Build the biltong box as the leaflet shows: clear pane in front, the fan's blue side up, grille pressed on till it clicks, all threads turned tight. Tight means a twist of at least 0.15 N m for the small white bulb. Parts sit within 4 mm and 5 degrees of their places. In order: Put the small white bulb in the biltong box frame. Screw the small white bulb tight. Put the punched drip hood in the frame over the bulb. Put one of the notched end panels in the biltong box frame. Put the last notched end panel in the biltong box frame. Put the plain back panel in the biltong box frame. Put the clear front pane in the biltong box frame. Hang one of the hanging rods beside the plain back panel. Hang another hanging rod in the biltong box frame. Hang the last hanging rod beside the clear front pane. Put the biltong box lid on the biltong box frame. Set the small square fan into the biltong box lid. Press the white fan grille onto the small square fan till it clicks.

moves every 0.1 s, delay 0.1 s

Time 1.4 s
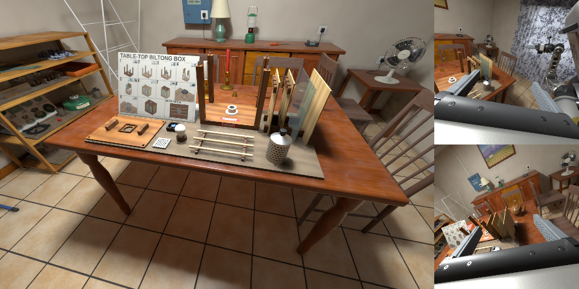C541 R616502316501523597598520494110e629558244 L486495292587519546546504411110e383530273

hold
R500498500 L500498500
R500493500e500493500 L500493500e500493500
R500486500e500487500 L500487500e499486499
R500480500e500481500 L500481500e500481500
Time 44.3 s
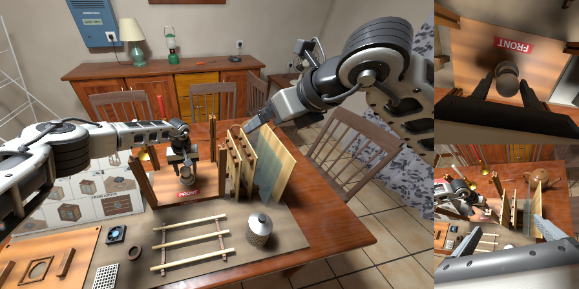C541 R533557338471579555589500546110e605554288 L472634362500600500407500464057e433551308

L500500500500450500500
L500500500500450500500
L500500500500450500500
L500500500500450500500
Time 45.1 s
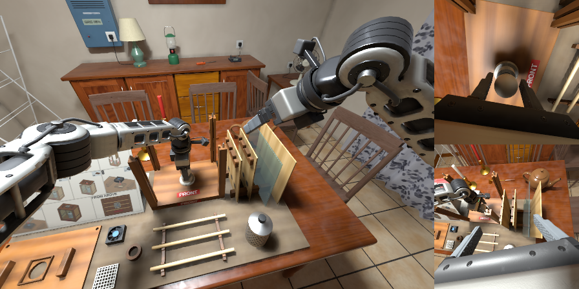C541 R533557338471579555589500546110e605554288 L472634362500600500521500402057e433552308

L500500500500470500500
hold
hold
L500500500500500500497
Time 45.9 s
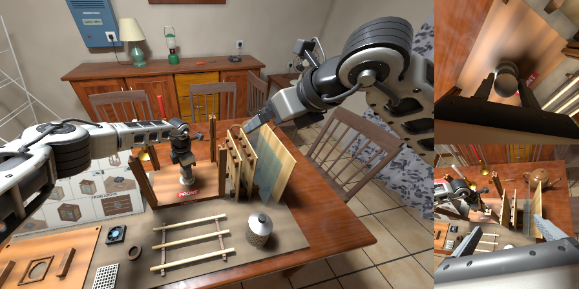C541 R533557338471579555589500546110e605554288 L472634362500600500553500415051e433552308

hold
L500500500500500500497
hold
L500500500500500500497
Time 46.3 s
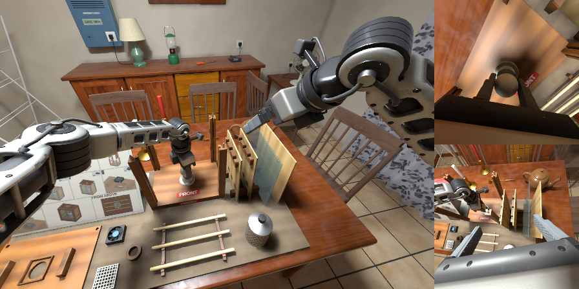C541 R533557338471579555589500546110e605554288 L472634362500600500554500416045e433552308

hold
L500500499500503500497
L500500499500521500500
L501500499500540500500
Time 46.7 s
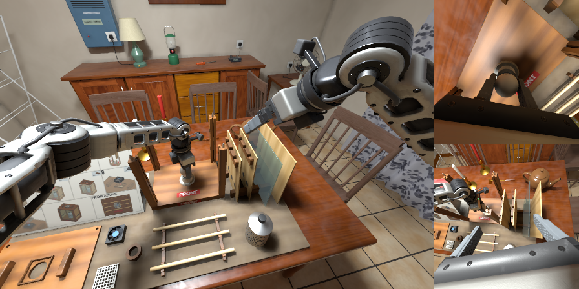C541 R533557338471579555589500546110e605554288 L472634362500600500549500413044e433552308

L501500500500550500500
L501500500500552500500
L500500500500552500507
L500500500500552499500
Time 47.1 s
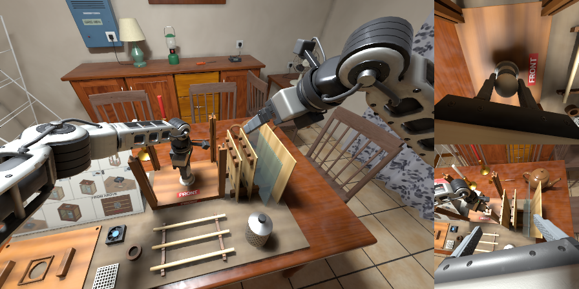C541 R533557338471579555589500546110e605554288 L472634362500600500472500404045e433552308

L500500500500553500500
L500501501500553500500
L501501501501552500500
L500501502501552500500
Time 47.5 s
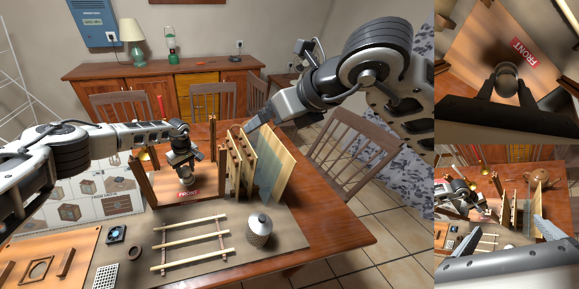C541 R533557338471579555589500546110e605554288 L472634362500600499419500441044e433552308

L500500502500552500500
L501500501500552500500
L501500501501552500500
L502500502500549500500
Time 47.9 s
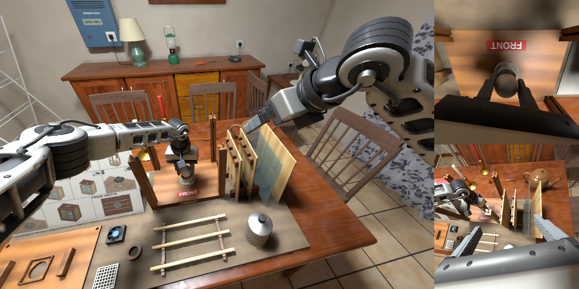C541 R533557338471579555589500546110e605554288 L471634362500600500402500521045e432552308

L502500501500532500500
hold
hold
L502500499500501500507
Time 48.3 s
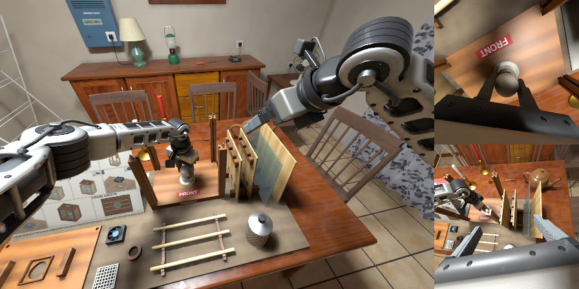C541 R533557338471579555589500546110e605554288 L471634362500600500412500547044e433552308

hold
L502500499499501500520
hold
L500500500
hold
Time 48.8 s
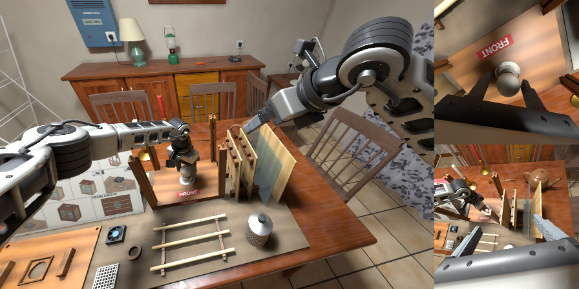C541 R533557338471579555589500546110e605554288 L472634362500600500412500548064e433552308

L499500500500496500500
L499499500501477500500e499496501
L499499500501456500500
L500498500500446500500
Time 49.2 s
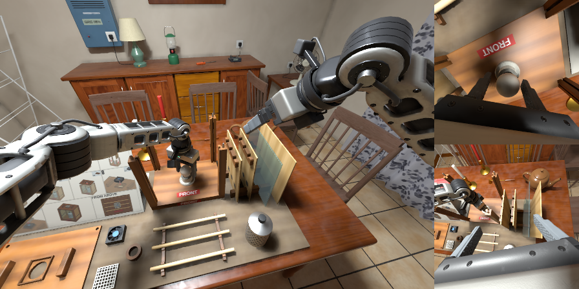C541 R533557338471579555589500546110e605554287 L472634362500600500404500526064e433552308

L501498500500444500500
L501498500500444500500
L500498500500445499500
L499498500500444499500
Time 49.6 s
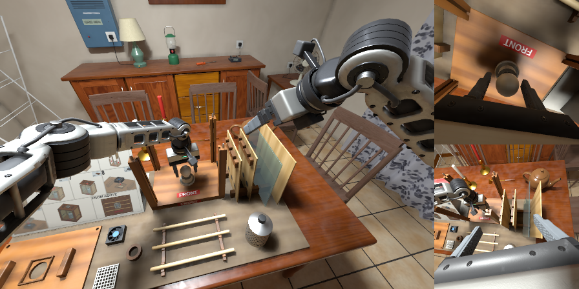C541 R533558338471579555589500547110e605554287 L472634362500600500410500455064e433552308

L500498500500444500500
L500498500500444500500
L500494500500448500500
L498477499501465499500e488483501
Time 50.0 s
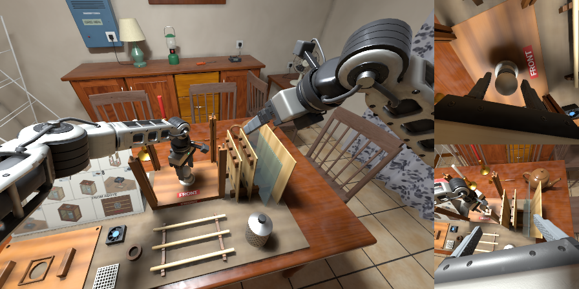C541 R533558338471579555589500546110e605554287 L472633362500600500473500404064e432551308

L496460496502483498500
L491455489503488496500
L487459483504485494500
L484462480505483494500
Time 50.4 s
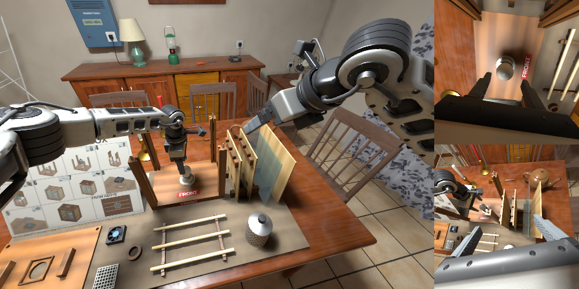C541 R533558338471579555589500547110e605554287 L469616359504600504513504401064e417540305

L483463478505483494526
L481464478505484493500
L479465479505484493500
L477466479505484493500
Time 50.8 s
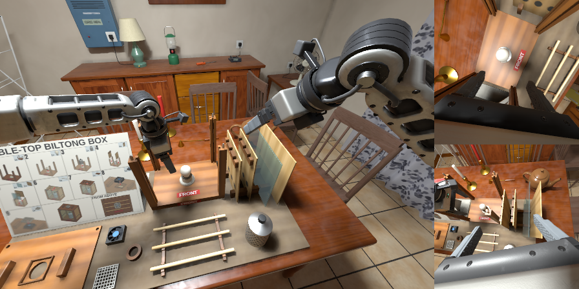C541 R533558338471579555588500547110e605554287 L461601349511598515538509408090e399532293

L476467479504484493500
L473469480504483494500
L470470481505483494500
L467472481505484494500
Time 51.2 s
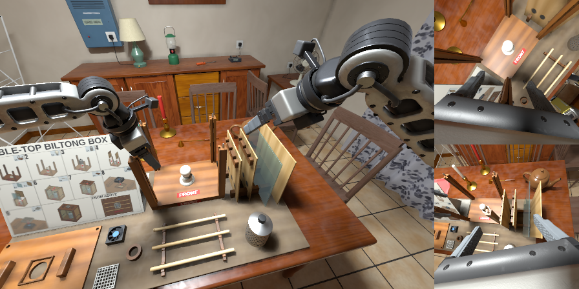C541 R533558338471579555589500547110e605554287 L450586341516595526561511422090e386530277

L466473481505484493500
L465473482505484493500
L465473483505484494500
L465474483505484494500
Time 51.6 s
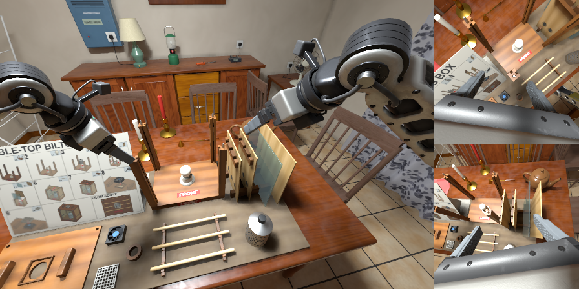C541 R533558338471579555588500547110e605554287 L436574332518591538579510440090e376531257

L464475482505484493500
L463475482505484493500
L463475481505484493500
L462475481505484494500e502516461
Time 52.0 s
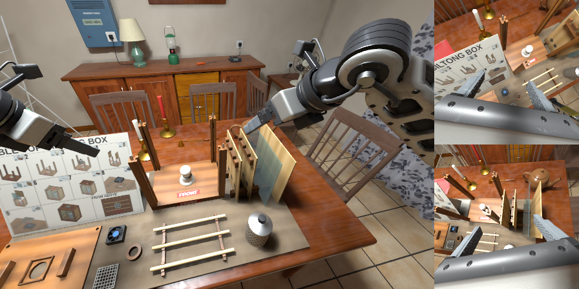C541 R533558338471579555589500547110e605554287 L420563324516586549592505461090e374535236

L464477481504485494500
L478486488502490496500
L492496496
L500500501
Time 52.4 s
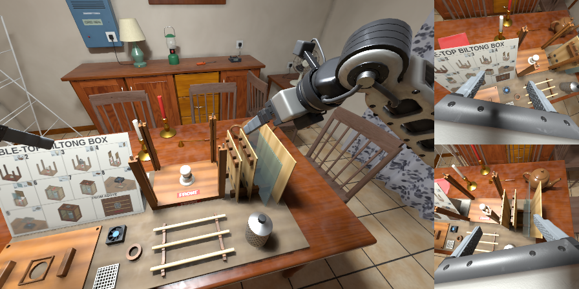C541 R533558338471579555589500547110e606554288 L408555318513582556598499479090e375540227

hold
B500500502
B500500511
B500500527
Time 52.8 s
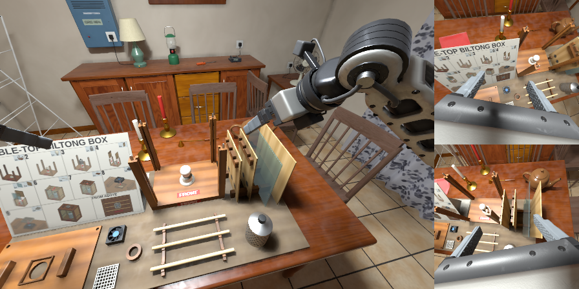C541 R533558338471579555589500546110e605554287 L408555318512582556598500479090e375539227

R499500500 L499500500 B500500540
L498500499 B500500541
R499500500 B500500529
L501500500
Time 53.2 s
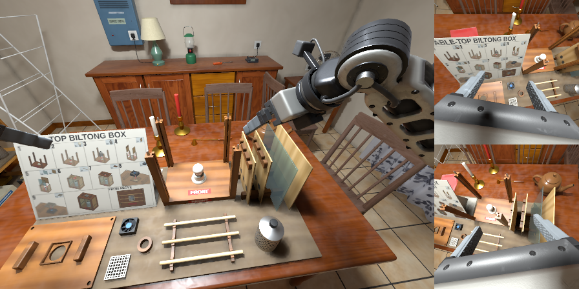C541 R533558338471579555589500547110e606554288 L408555318513582556598500479090e375539227

R502500500 L502500501
hold
hold
hold
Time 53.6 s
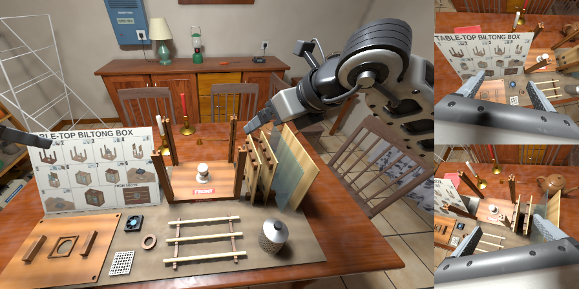C541 R533558338471579555589500546110e605554287 L408555318512582556598500479090e375539227

R504519492499499499500
R509538483498497499460
R511545479497496499460
R511544479497496499460
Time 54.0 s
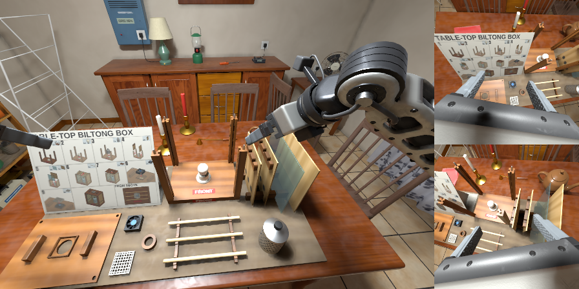C541 R535566334471580553588500548110e609558282 L408555318513582556598500479090e375539227

R510545479497496499470
R509545479497496499500
R509544477498496499500
R509542474498497499500
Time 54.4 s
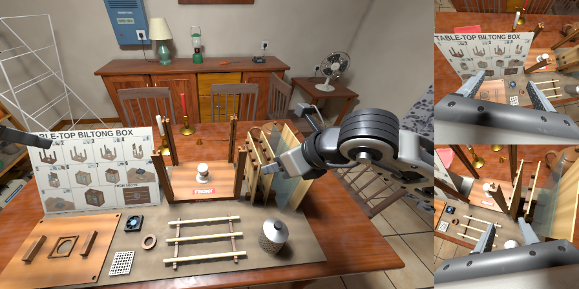C541 R540587324469583547584501554050e619565265 L408555318513582556598500478090e375539227

R509540471
R509538470499499499500
R508539470
R506537474500499499500
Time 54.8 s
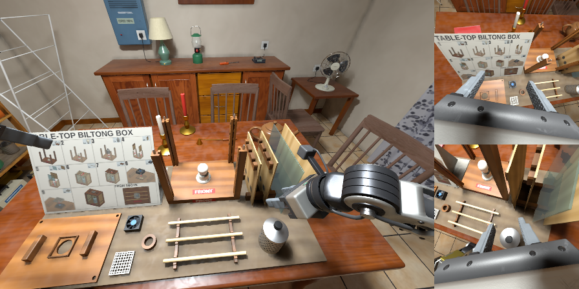C541 R544605312469584545583500556050e624565251 L408555318513582556598500478090e375539227

R504523484
R501507494
hold
R500500500
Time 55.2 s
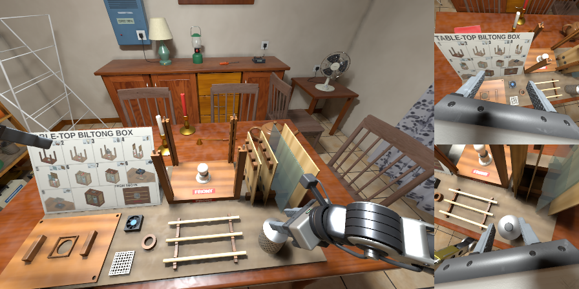C541 R545613306469584545582500557050e626565247 L408555318512582556598500479090e375539227

R500502501
R501512501
R500523501500499501500
R500524501
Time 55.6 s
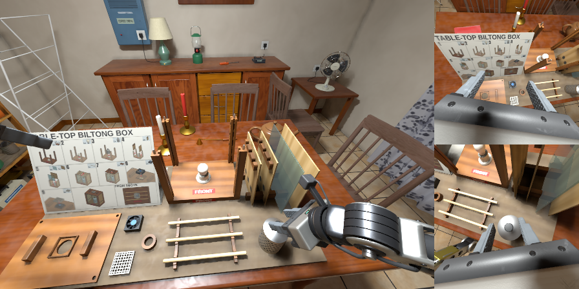C541 R545615306469584545582500557050e625566247 L408555318512582556598500479090e375539227

R501519500
R501510500
hold
R499500500
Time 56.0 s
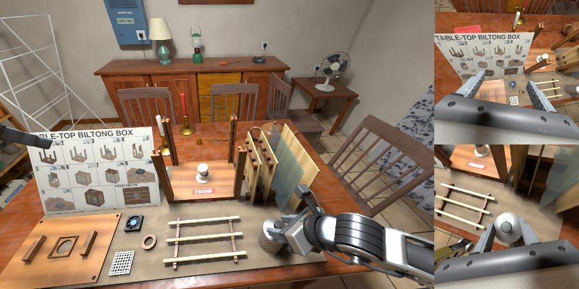C541 R546623306468584544582500557050e624568245 L408555318512582556598500479090e375539227

R499500500500500500460
R500500500500500500460
R500500500500500500465
hold
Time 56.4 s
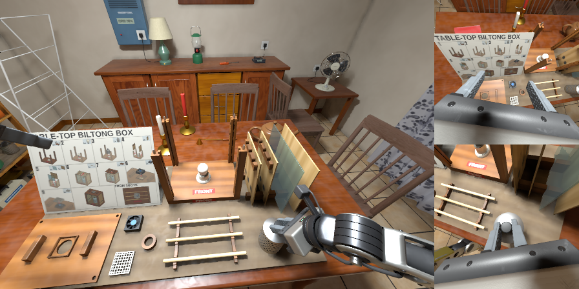C541 R545623306468584544582500557020e624568245 L408555318512582556598500479090e375539227

R500496500
R500479500
R498461502
R487461510e494501523
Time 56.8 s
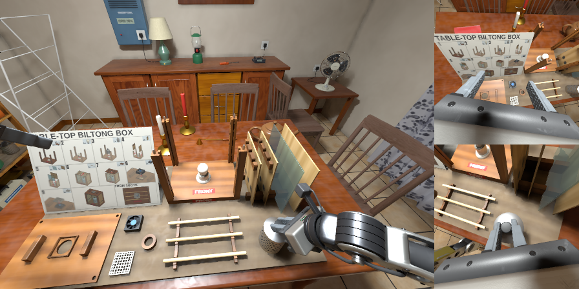C541 R545620306468584544582501557020e625567245 L408555318512582556598500479090e375539227

R473470519500501500500e479518537
R464479526e467527545
R462483528500501500500
R461484527501501500500
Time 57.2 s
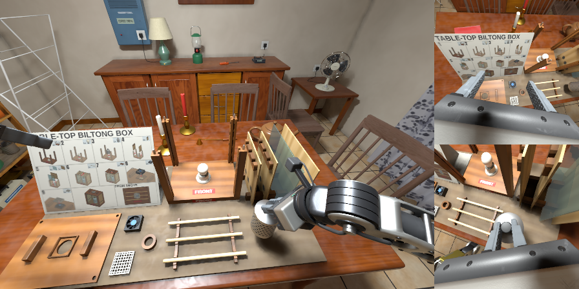C541 R533605315469584544582501557020e613575264 L408555318512582556598500479090e375539227

R461483526501502500500
R462482526500503500500
R463480526500503500500
R465478526500504500500
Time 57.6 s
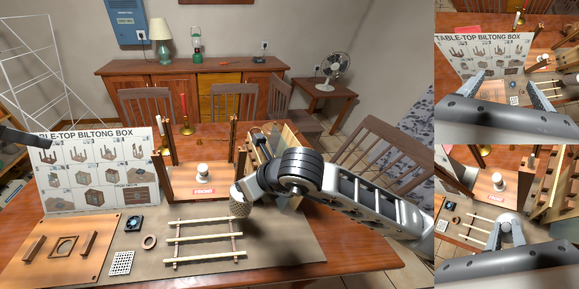C541 R517598326471584546584500554020e594578282 L408555318512582556598500479090e375539227

R467478529501505500500
R469482534501505500500
R472487538500505500500
R474491540500505501500
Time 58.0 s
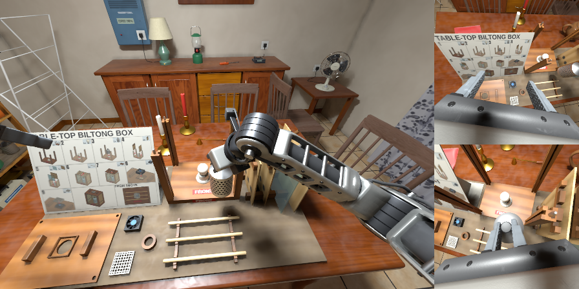C541 R504590338474584547587500549020e580575291 L408555318512582556598500479090e375539227

R476494542501505501500
R477499544501504500500
R479503543501504500500
R484512533501503501500
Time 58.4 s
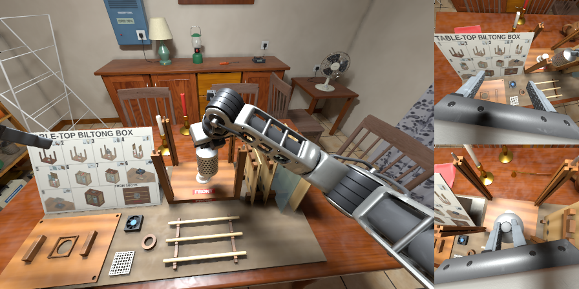C541 R493588356477584549591500542020e565568299 L408555318512582556598500479090e375539227

R490518522501503501500
R496514511
hold
R501501500
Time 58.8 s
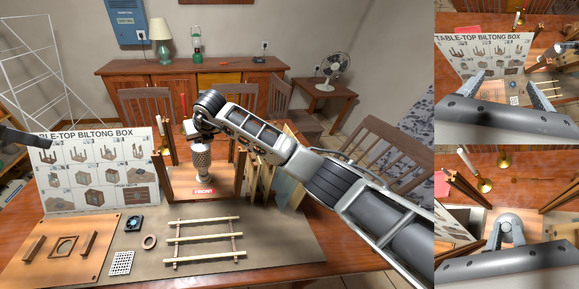C541 R488593366479584550592500538020e557566300 L408555318512582556598500479090e375539227

hold
hold
hold
R501506501
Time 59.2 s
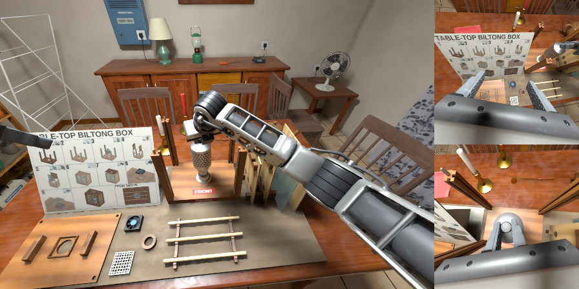C541 R488593366479584550592500538020e558566300 L408555318512582556598500479090e375539227

R501513502499500500500
R501522502
R500529500
R500532500
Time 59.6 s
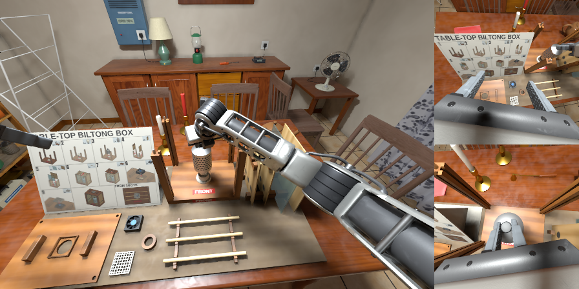C541 R488602366479584549592500538020e558569298 L408555318512582556598500479090e375539227

R500530500
R500525500
R499519499
R500515499e501501500
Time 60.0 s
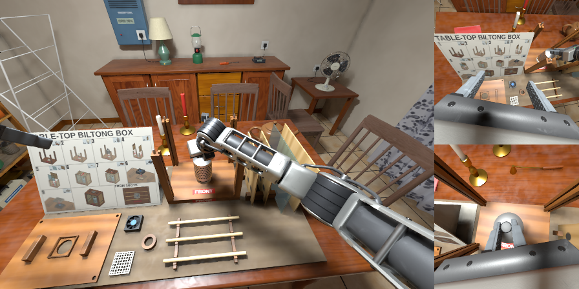C541 R488613367479584549592501538020e557573296 L408555318512582556598500479090e375539227

R500513500e502498501
R501507501
R500502500
hold
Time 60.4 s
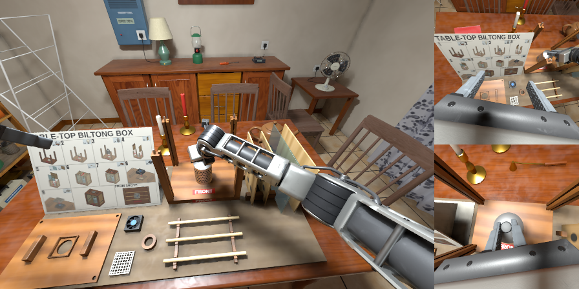C541 R488617367479584550592501538020e558573296 L408555318512582556598500479090e375539227

hold
R500501500500500500526
hold
hold
hold
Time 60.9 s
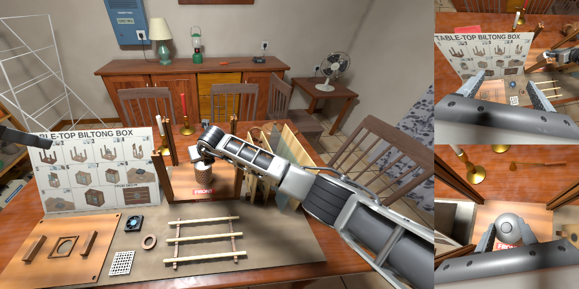C541 R488617367479584550592500538046e558573296 L408555318512582556598500479090e375539227

R500488500500501500500
R501467500500502499500
R505452500500505499483
R511450499499508498500
